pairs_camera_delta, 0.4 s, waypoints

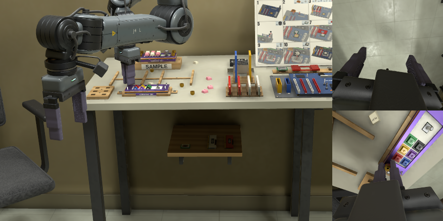R -131 -106 1952, 5 94 35, 59 26 -76, 14. L -215 33 1223, 5 94 35, 37 -34 87, 94. Base. Camera 616, -5 -94 -35

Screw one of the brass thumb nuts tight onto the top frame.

R: position x=+1 y=+0 z=+0 rotation rx=+2.2 ry=+42.8 rz=+16.0 grip=-7 | L: position x=+0 y=-1 z=+0 | base forward=+0 left=+0 turn_left=+0.0
